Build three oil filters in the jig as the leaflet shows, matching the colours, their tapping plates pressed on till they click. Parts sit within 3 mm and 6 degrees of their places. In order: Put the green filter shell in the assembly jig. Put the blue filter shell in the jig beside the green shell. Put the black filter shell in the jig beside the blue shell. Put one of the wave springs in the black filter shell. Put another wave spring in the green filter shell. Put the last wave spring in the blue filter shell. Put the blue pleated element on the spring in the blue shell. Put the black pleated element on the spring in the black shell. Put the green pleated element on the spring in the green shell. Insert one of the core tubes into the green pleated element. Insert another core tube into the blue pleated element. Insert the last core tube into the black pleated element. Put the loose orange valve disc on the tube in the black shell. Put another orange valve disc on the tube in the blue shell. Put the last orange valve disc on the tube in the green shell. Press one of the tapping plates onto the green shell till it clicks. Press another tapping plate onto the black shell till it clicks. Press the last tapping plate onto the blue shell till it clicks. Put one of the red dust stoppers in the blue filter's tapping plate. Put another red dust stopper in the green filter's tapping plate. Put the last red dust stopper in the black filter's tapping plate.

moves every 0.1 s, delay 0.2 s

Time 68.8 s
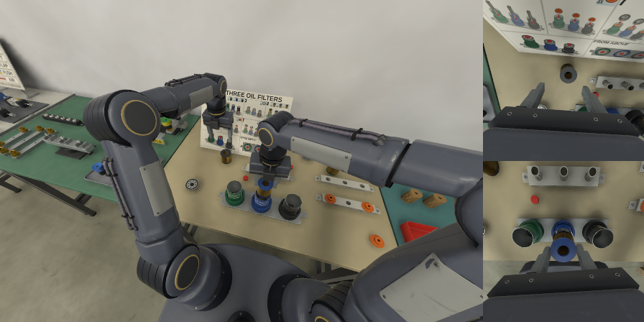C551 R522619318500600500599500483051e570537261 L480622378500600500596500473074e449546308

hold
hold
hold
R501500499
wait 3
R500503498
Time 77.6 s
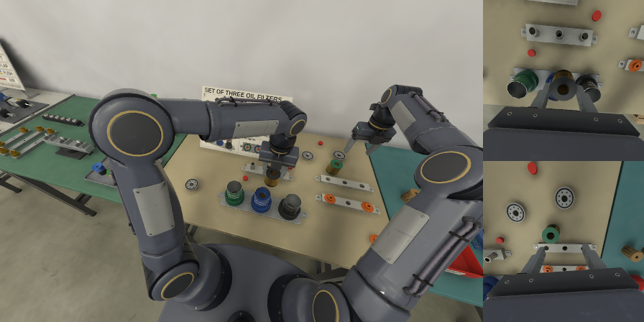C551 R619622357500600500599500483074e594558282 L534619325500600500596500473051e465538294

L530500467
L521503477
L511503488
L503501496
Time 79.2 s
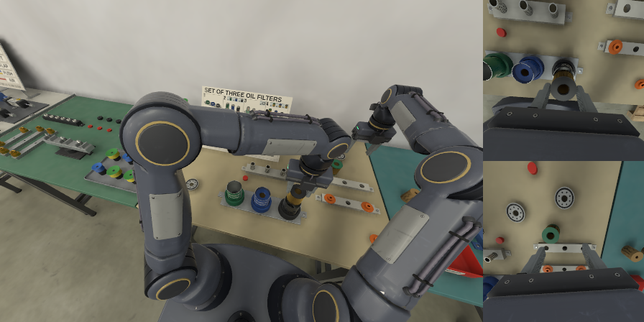C551 R619622357500600500599500483074e594558283 L548620311500600500596500473051e475539292

L499518499e504504507
L499522499
L499524500
L499519500
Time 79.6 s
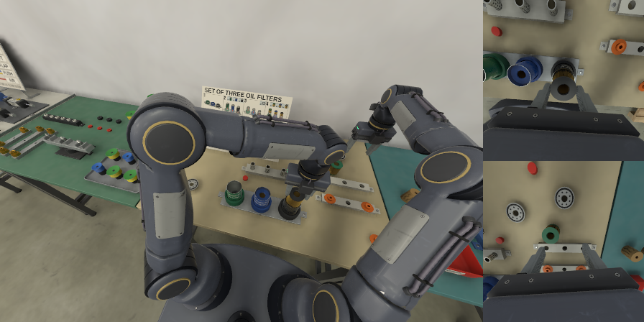C551 R619622357500600500599500483074e594558283 L548626311500600500596500473051e477540294

L499514499
L498507499
L498502499
hold
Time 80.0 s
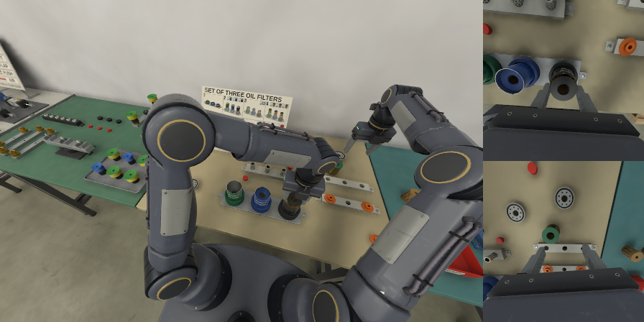C551 R619622357500600500599500483074e594558282 L548634311500600500596500473051e479541295

hold
L499499499500500500511
hold
hold
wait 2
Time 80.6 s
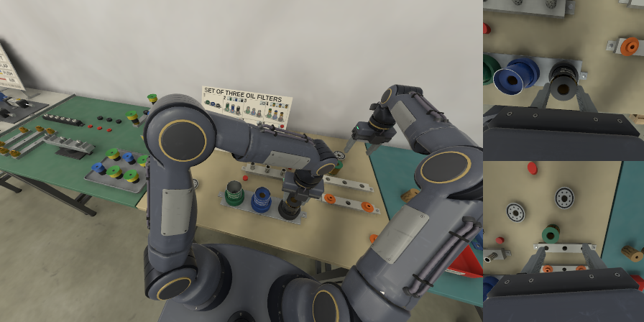C551 R619622357500600500599500483074e594558282 L548634311500600500596500473057e478541295

hold
L494495501
L486488504
L471485508500500500503
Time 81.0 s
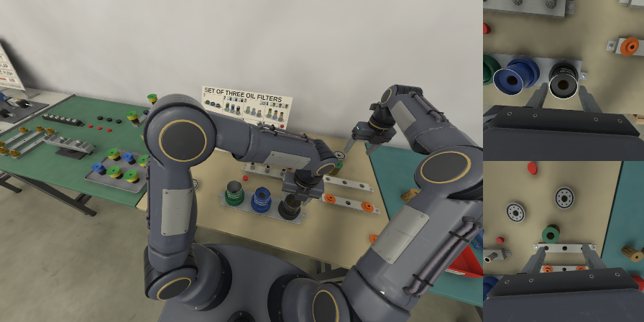C551 R619622357500600500599500483074e594558282 L546633311500600500596500473062e478541295

L456488511
L446491514
L442494516
L443495516500500500505
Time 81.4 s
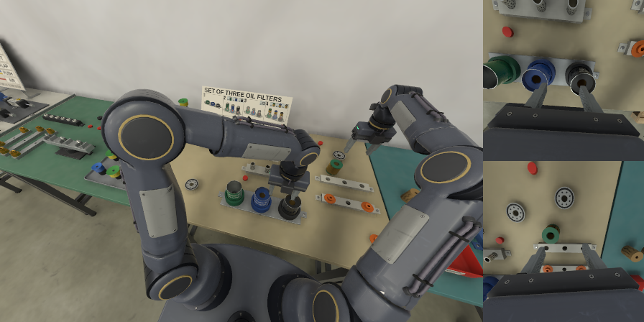C551 R619622357500600500599500483074e594558282 L528628317500600500596500473065e463537292

L443495515
L443495515
L442496516
L444496515500500501504
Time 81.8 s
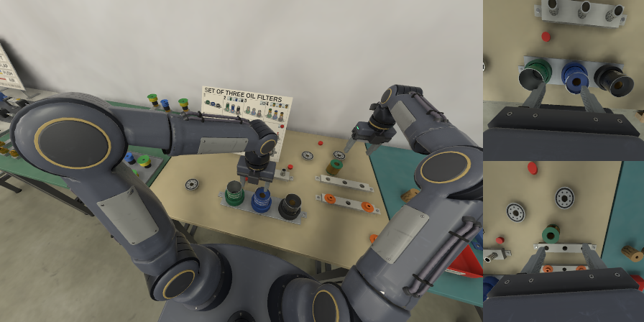C551 R619622357500600500599500483074e594558283 L507627323501600500596499473070e445536285

L444496515
R496503500 L444495515500499501503
R491509501 L442495516
R484517503 L443495516
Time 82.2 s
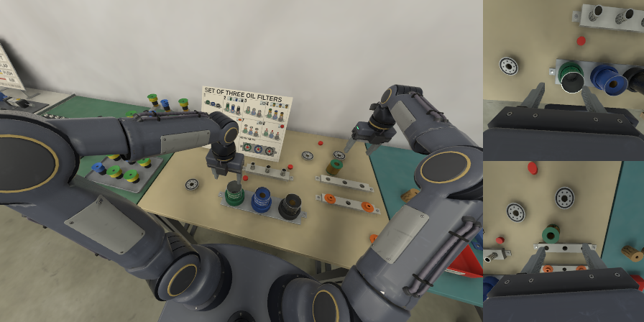C551 R618623357500600500599500483074e594558283 L480625331500600500596500474077e434536276

R479525505 L444496516
R480527505 L445496515
R487525503 L443495516
R494516501 L448495514
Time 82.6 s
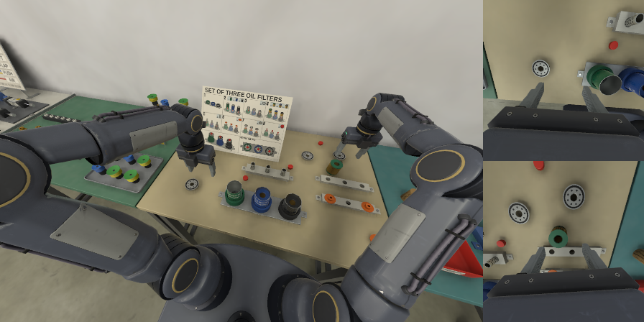C551 R611632359500600500599500483074e593559284 L460623337500600500596500474077e430537270

R498507499 L458496511
L473498507
L487499503
hold
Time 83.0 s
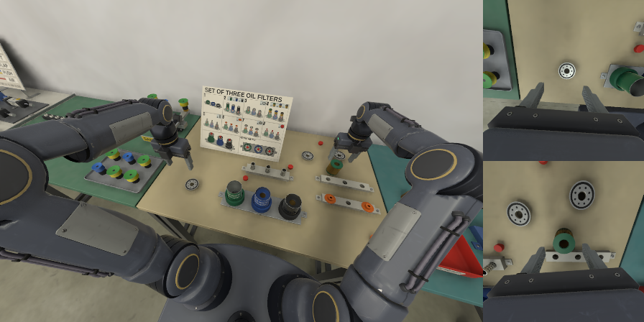C551 R609637360500600500599500483074e593559285 L442622342500600500596500474077e430537269

hold
hold
hold
hold
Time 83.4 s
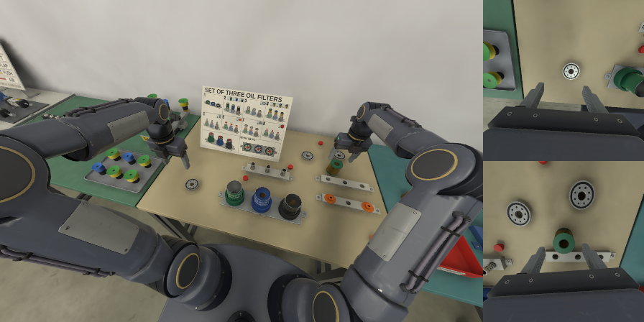C551 R610636360500600500599500483074e593559285 L441622342500600500596500474077e430537269

L502499499
hold
hold
hold
R500511499
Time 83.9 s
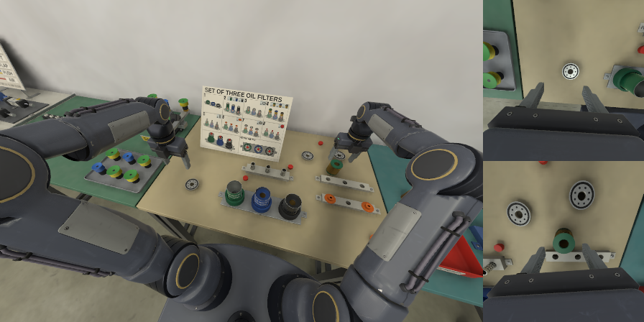C551 R610636360500600500599500483074e593559285 L442622342500600500596500474077e430537269

R501521498
R501522498 L500500499
R500515499
R500507499
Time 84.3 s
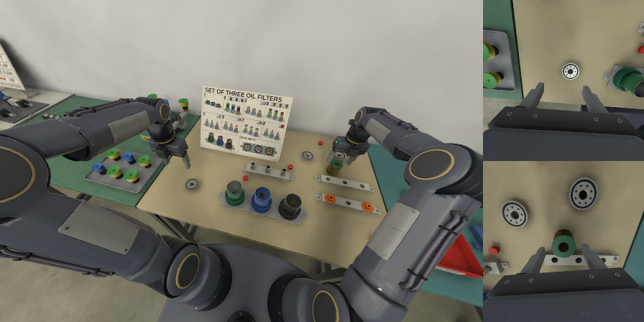C551 R610644360500600500599500483074e594561286 L442622342500600500596500474077e430537269

hold
hold
R500499499500500500471
hold
hold
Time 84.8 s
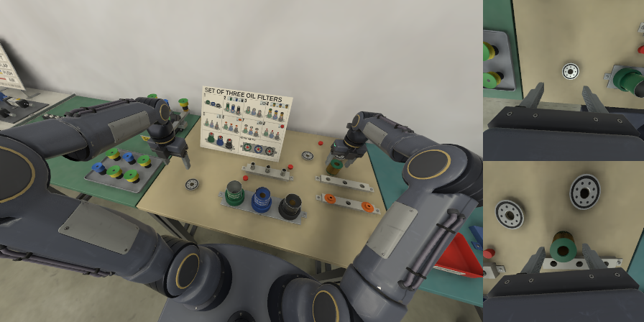C551 R610645360500600500599500483074e594561287 L442622342500600500596500474077e430537269

hold
hold
hold
hold
hold
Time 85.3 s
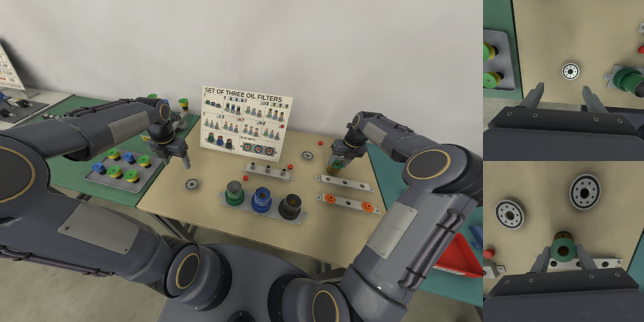C551 R610645360500600500599500483051e594561287 L442622342500600500596500474077e430537269

R499498499e503501499
R494489497
R487480495
R472476491
R459478487
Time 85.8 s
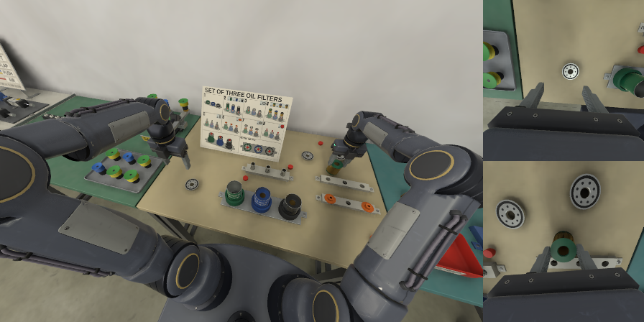C551 R607641359500600500599500483051e594559285 L442622342500600500596500474077e430537269

R451482484
R450485484
R449487484
R449488483
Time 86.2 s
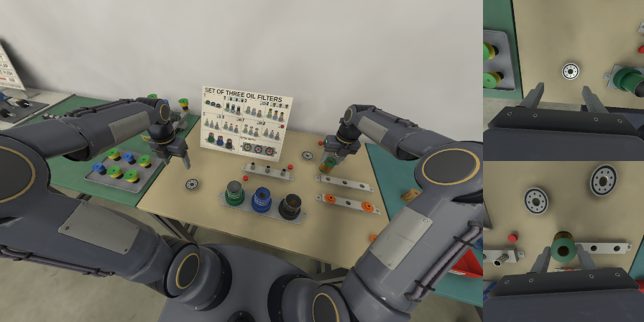C551 R588634353500600500599500483051e587551278 L442622342500600500596500474077e430537270

R450488483
R449488484
R450488484
R449488483
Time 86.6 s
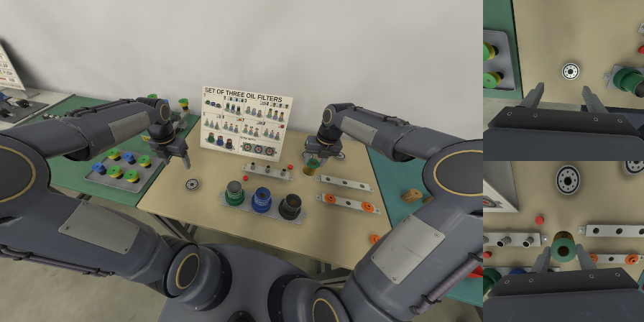C551 R570629348500600500599500483051e581545274 L442622342500600500596500474077e430537270

R450488483
R450489484
R449488484
R449488483
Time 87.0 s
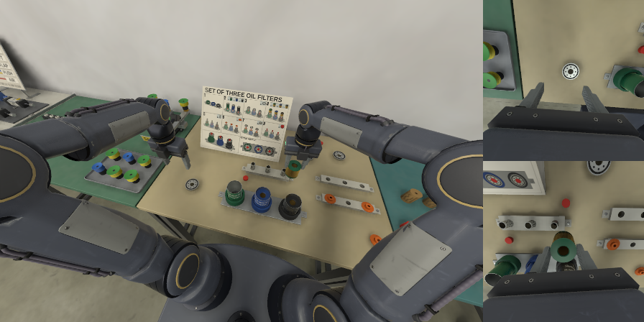C551 R548625341500600500599500483051e574542271 L442622343500600500596500474077e430537270

R448488483500500500500
R450489483
R450489484
R450489483
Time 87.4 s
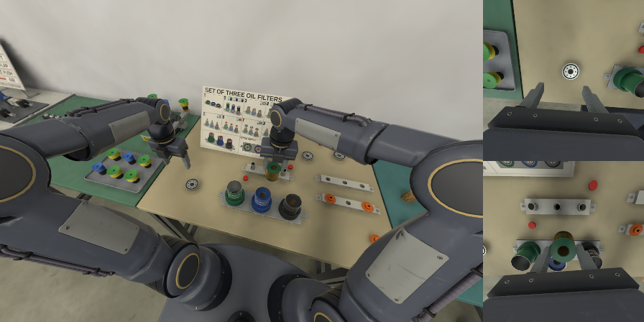C551 R524619334500600500599500483051e566540271 L442622343500600500596500474077e431537270

R450492483
R452496484
R462504487
R474510491
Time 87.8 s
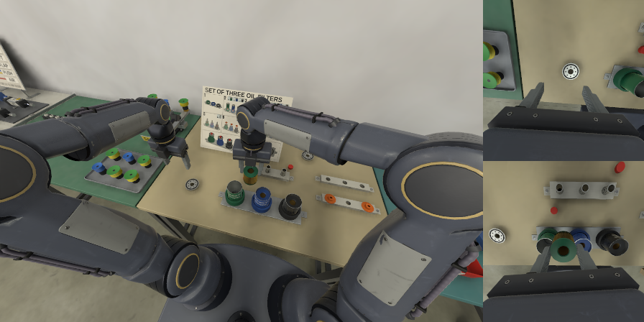C551 R505616329500600500599500483051e556541273 L442622343500600500596500474077e431537270

R489509495
hold
hold
R501499499
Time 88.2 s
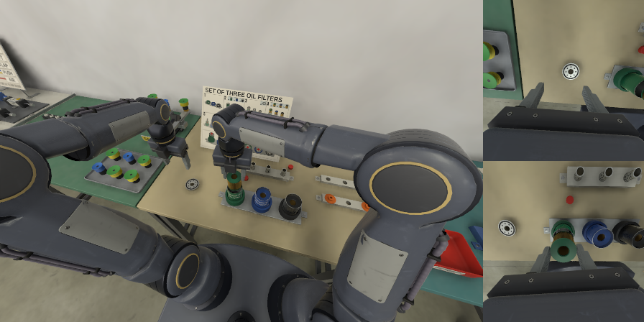C551 R495619326500600500599500483051e552541274 L442622343500600500596500474077e431537270

hold
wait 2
R502499499
hold
hold
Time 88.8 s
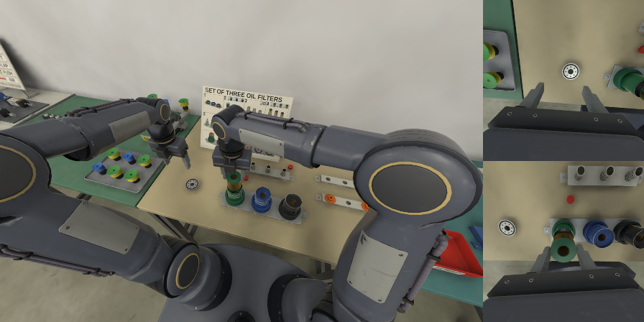C551 R496619326500600500599500483051e552541274 L442622343500600500596500474077e431537270

hold
R500503499
R500508499
R501514499
R501518499
